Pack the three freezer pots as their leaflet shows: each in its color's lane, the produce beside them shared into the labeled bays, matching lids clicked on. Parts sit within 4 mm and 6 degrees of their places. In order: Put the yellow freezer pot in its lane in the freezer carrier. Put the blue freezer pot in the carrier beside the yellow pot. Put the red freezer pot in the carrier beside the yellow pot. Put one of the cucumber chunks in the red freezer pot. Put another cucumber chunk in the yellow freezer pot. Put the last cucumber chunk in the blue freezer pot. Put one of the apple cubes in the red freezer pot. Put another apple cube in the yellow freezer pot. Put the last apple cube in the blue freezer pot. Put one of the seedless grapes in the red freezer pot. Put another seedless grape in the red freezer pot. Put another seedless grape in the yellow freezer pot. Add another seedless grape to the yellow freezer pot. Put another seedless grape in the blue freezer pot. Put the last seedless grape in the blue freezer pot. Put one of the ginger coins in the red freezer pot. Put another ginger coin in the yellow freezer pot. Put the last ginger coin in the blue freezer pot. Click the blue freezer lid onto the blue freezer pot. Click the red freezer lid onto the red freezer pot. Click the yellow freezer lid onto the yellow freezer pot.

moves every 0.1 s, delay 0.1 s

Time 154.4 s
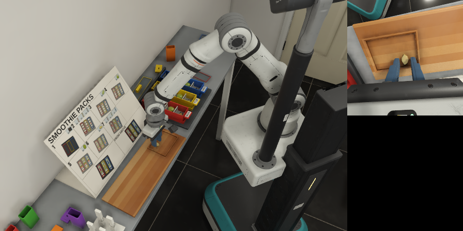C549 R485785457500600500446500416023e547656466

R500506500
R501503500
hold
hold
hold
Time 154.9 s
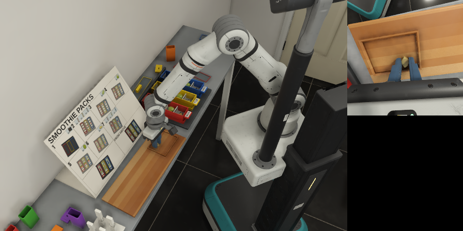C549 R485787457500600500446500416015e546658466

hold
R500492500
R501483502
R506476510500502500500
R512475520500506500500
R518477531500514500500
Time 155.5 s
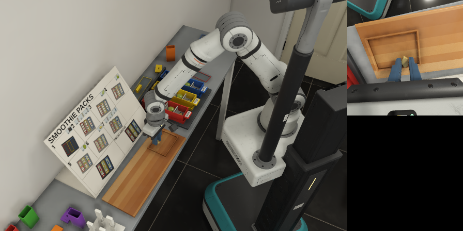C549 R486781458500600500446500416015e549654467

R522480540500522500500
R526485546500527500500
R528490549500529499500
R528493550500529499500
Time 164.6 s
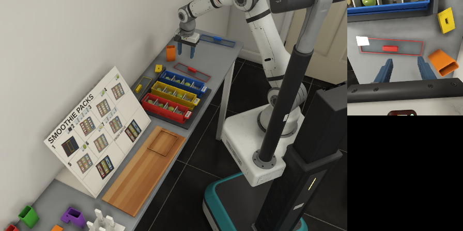C549 R519770581499600500410500543057e568656523

R535499544501499499500
R535499545501499500500
R536500545501499500500
R536500545500499500500
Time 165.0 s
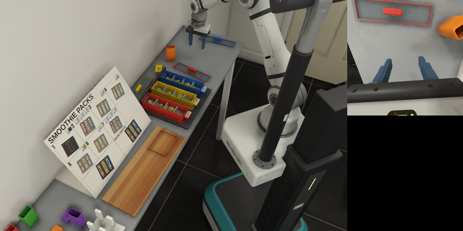C549 R533770599500600500409500541057e574659532

R535501544500499500500
R536502544500499500500
R536505544
R535507544501499499500
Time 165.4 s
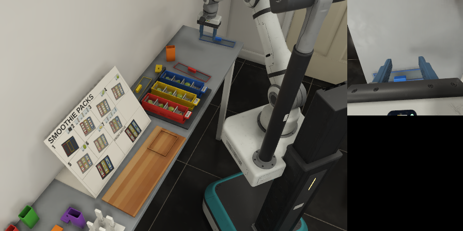C549 R548770618500600499408500540057e580664542

R533512542
R530516538501499500500
R522518527
R512516515
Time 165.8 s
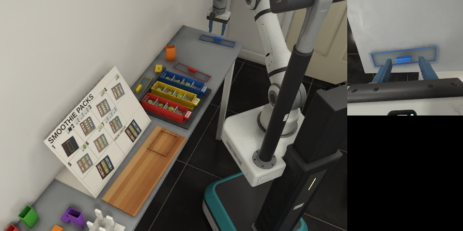C549 R561776634500600500408500539057e585674553

R504510506
hold
hold
hold
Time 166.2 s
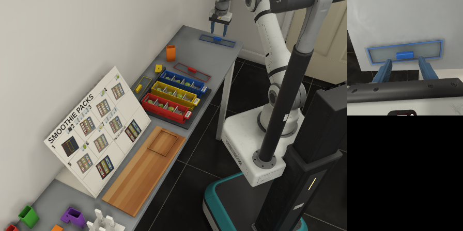C549 R563779637500600500408500539057e586678557

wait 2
R499505498500499500500
R499511496500498500500
R499516497
R500516499
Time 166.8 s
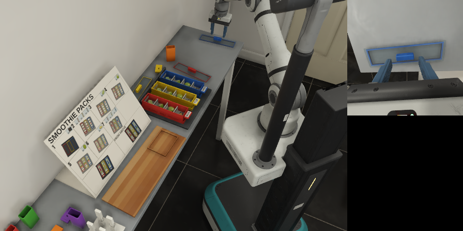C549 R562781636500600500407500538057e586679557

R500513499
R500508500500500500473
R500504500
R500503500
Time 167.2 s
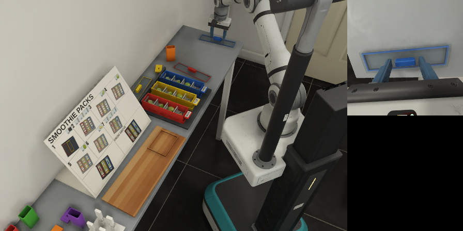C549 R562787636500600500407500537057e585681558

hold
hold
hold
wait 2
R499491498
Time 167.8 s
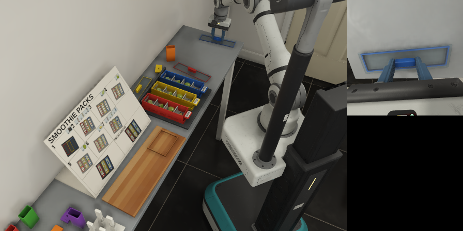C549 R562787636500600500407500537043e585681558

R497481495
R492473486
R486472475
R480475463500501500500
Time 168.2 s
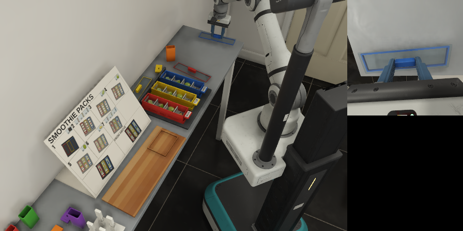C549 R560780632500600500407500537043e585677555

R476479456
R474484451499501500500
R473487450499501500500
R472491449499502500500
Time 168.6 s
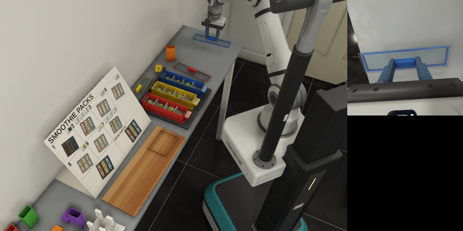C549 R550772614500600500408500538043e582664543

R472493449
R472496449500502500500
R472498450
R472499449499501500500
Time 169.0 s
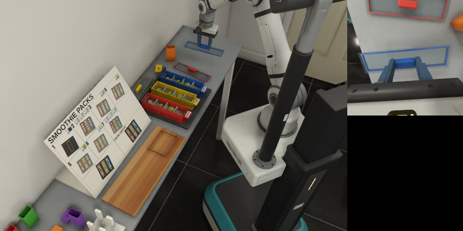C549 R539770593500600501409500541043e578655530

R472499449499501500500
R473500449499502500500
R473500449
R472500449500501500500
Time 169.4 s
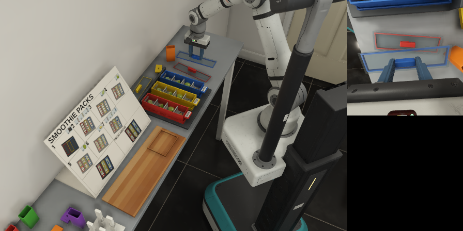C549 R528770572501600500410500543043e574651520

R472500449500501501500
R473500450
R475500453499501500500
R480502463499501500500
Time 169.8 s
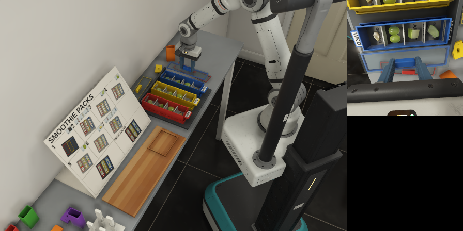C549 R517770552500600501410500544043e571648509

R486504475
R494504489
hold
R500500500
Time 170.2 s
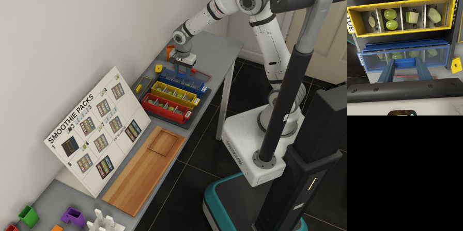C549 R512771543500600500410500544043e568647505

hold
hold
R500503501
R500506501
R500506501
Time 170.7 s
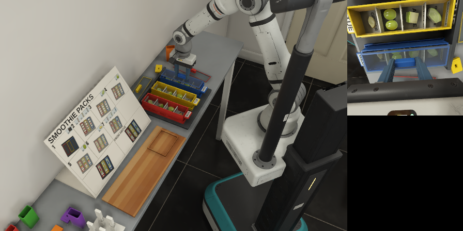C549 R512772543500600500410500544043e567648505

R500504500
R500504500
R500506500
R500507500
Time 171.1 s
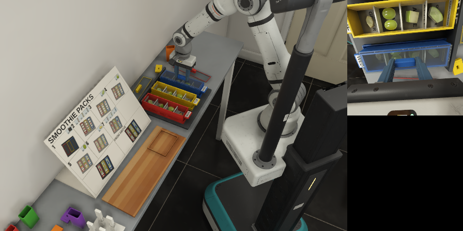C549 R512774543500600500410500544043e566649506

R500507500
R500510500
R500512500
R500512500
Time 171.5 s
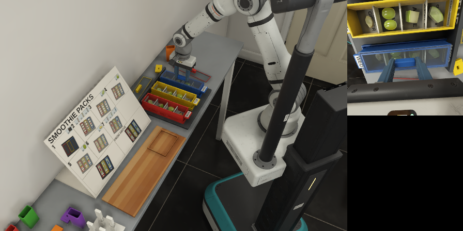C549 R512775543500600500410500544043e566649506

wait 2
R500508500
R500504500
R500501500
R500499500
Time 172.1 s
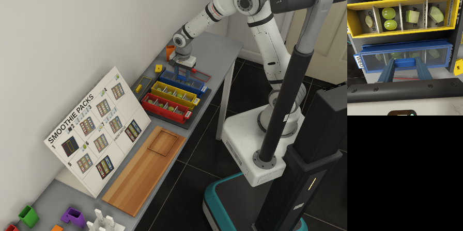C549 R512775543500600500410500544043e566649506

R500497500
R500496500
hold
R500498500
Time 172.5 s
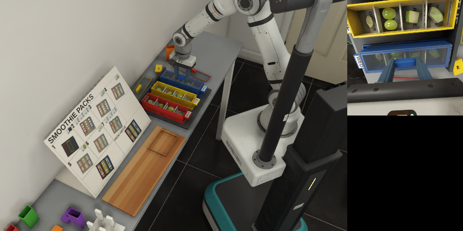C549 R512774543500600500410500544043e566649506

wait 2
R500501500
R500502500500500500514
R500502500
R500501500
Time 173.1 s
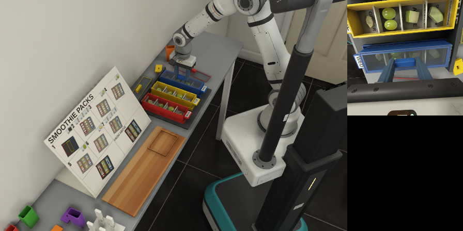C549 R512774543500600500410500544046e566649506

hold
hold
hold
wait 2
R500490500
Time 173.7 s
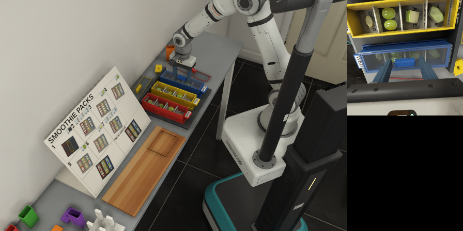C549 R512774543500600500410500544057e566649506

R501480501
R505478509
R510485520500502500500
R516492533500503500500
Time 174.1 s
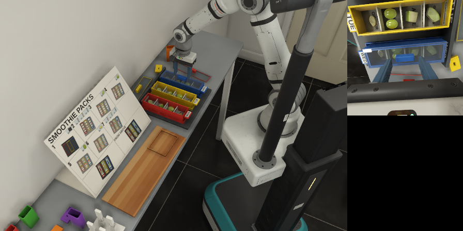C549 R513768544500600500410500544057e569647505

R520496541500505500500
R522503543500505500500
R520512540500505500500
R516521534501505499500
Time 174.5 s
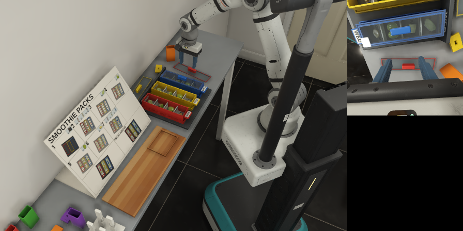C549 R520767559500600500413500550057e572648511

R513527526501505499500
R508526515
R504520507
R501511501
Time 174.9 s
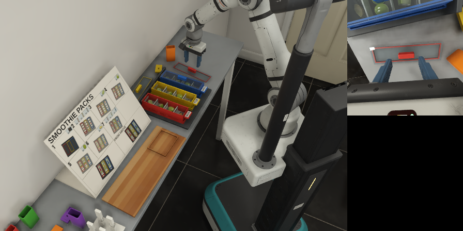C549 R525776571500600500416500555057e570653520

R500504500
hold
hold
R498505500500501500500
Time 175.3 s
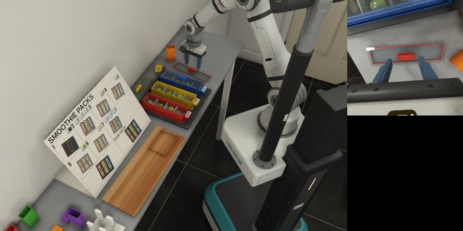C549 R526779571500600500416500555057e569654522

R497511501500502500500
R498515501
R499515501
R500513500
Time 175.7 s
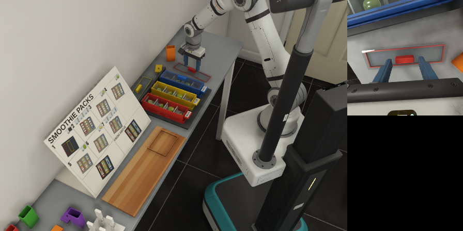C549 R525784571500600500417500556057e567656523

R500509500500500500473
R500505500
R501502499
R500501500
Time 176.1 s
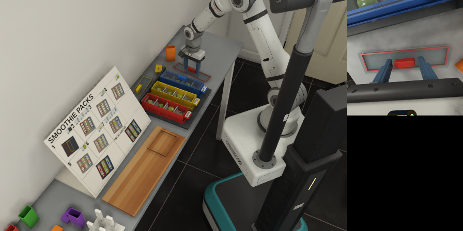C549 R525787571500600500417500556052e566658525

hold
R500500500
hold
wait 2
R500490500
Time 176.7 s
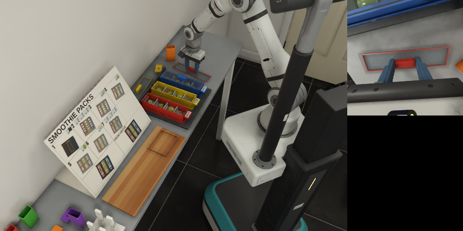C549 R525787571500600500417500556043e566658525

R500479500
R500462500
R500453499
R500452500
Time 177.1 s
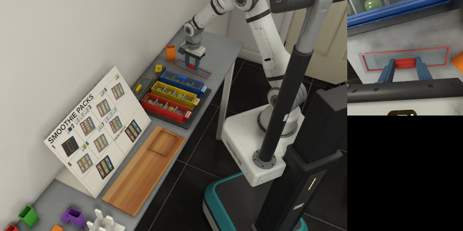C549 R525780571500600500417500556043e569655522

R500459498
R495472490
R490483478500499500500
R483491464500498500500
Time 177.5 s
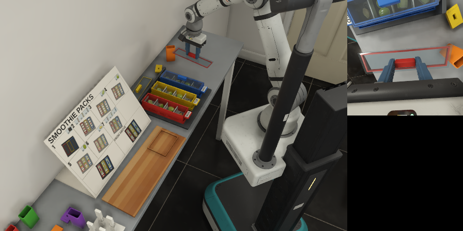C549 R524763570500600500417500556043e575648515

R478494455500498500500
R476498450499497500500
R475499449499497501500
R476500449499497501500
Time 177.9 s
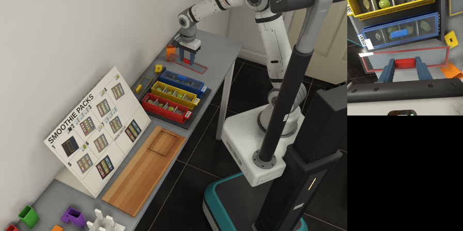C549 R516760553501600501416500554043e574645506

R475500449500497500500
R475502449500496500500
R475504449499496500500
R476506450499497500500
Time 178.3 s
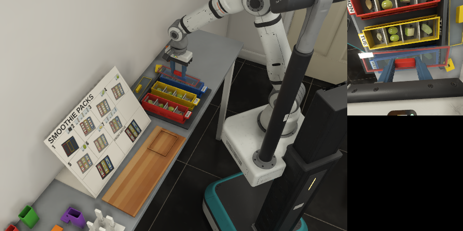C549 R506761532500600501413500550043e571644497

R476509451499497500500
R477514454500497501500
R480519458
R487520471499499500500
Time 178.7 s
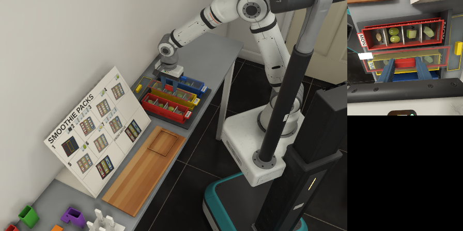C549 R496764512500600501411500546043e565645491

R492517484499499500500
R497510495
R499504498
hold
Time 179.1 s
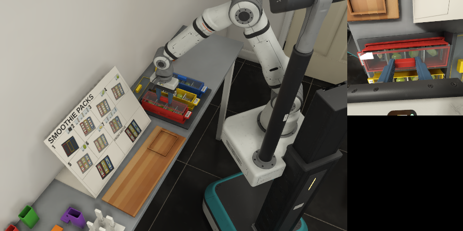C549 R492771504500600500411500545043e559648488

hold
R500501501
R500502502
R500503502
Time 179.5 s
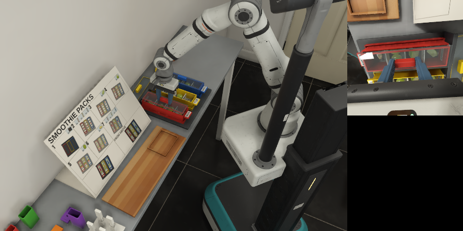C549 R492772504500600500411500545043e558649488

R500504501
R500504500
R500504500
R500504500
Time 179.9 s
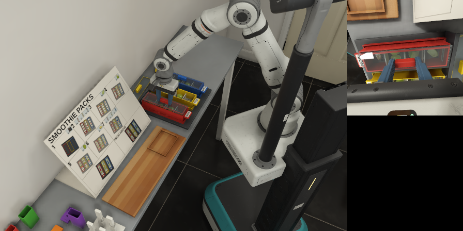C549 R492773504500600500411500545043e557649489

R501505500
R500506500
R500507500
R500510500
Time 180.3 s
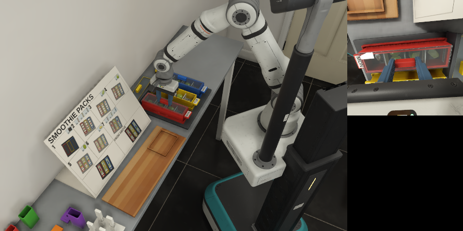C549 R492775504500600500411500545043e557650489

R500512500
hold
R500512500
hold
hold
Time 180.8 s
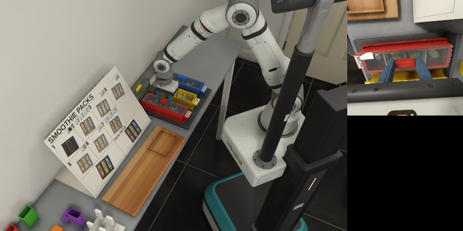C549 R492775504500600500410500545043e556650489

R500508500
R500504500
R500501500
R500499500
R500497500
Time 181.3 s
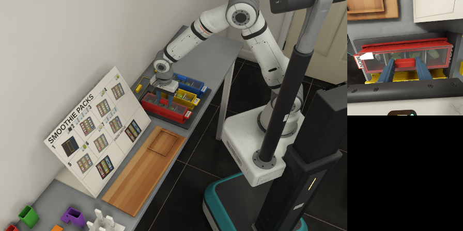C549 R492775504500600500410500545043e557650489

R500496500
hold
R500498500
hold
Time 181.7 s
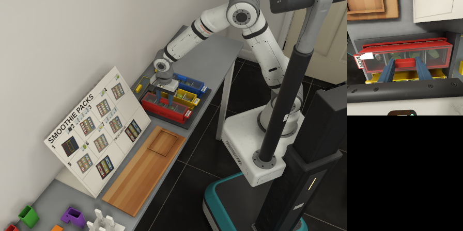C549 R492774504500600500411500545043e557649489

hold
R500501500
R500502500500500500514
R500502500
R500501500
hold
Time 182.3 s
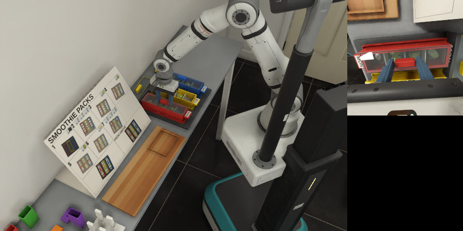C549 R492774504500600500411500545052e557650489

hold
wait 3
R500490500
R499480501500501500500
R492478508500506501500
